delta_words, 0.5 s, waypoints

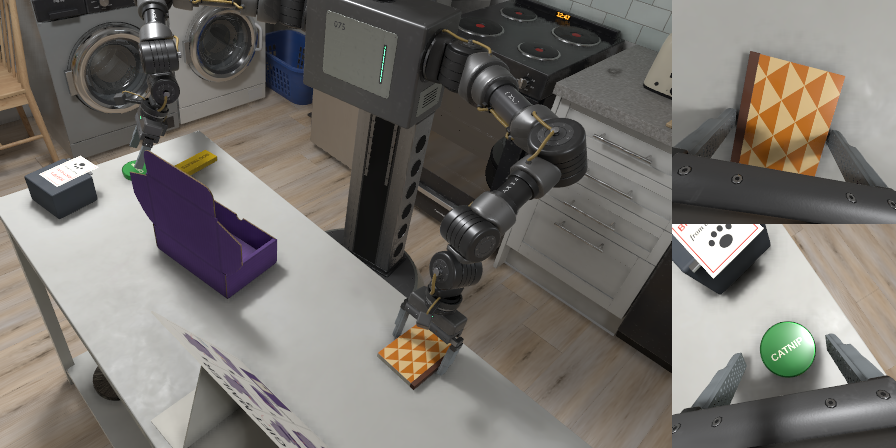R -467 855 1246, -41 90 -17, -37 0 93, 96. L 244 903 686, -16 98 -14, -68 0 74, 110. Camera 918, 5 65 76, 100 -8 0

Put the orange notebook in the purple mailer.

R right 0 L right 0 close 17
